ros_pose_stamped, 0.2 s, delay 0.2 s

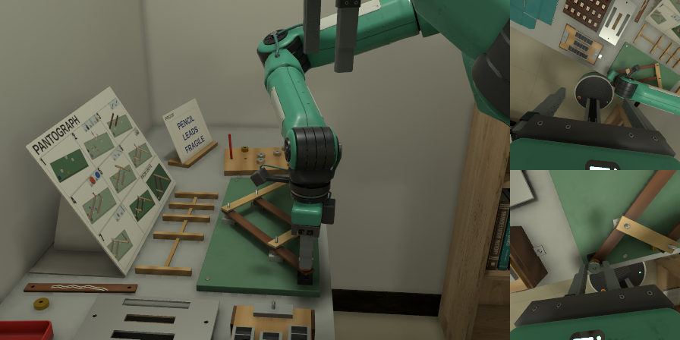R 464 -53 847, 0 0 -100, -39 -92 0, 31. L 493 74 1237, 0 0 -100, 0 -100 0, 110. Base. Camera 723 698 1361, -20 -90 -40, -98 21 0
right_pose: {position: {x: 0.4645, y: -0.0525, z: 0.8475}, orientation: {x: -0.980, y: 0.201, z: -0.001, w: 0.002}}
right_gripper: {position: 0.0306}
left_pose: {position: {x: 0.4932, y: 0.0743, z: 1.2370}, orientation: {x: -1.000, y: 0.000, z: 0.001, w: 0.001}}
left_gripper: {position: 0.1100}
base: {forward: 0.0000, left: 0.0000, turn_left: 0.000}

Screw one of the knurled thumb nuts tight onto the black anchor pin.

right_pose: {position: {x: 0.4643, y: -0.0523, z: 0.8481}, orientation: {x: -0.997, y: 0.072, z: -0.001, w: 0.002}}
left_pose: {position: {x: 0.4931, y: 0.0742, z: 1.2370}, orientation: {x: -1.000, y: 0.000, z: 0.001, w: 0.001}}
base: {forward: 0.0001, left: 0.0000, turn_left: 0.000}
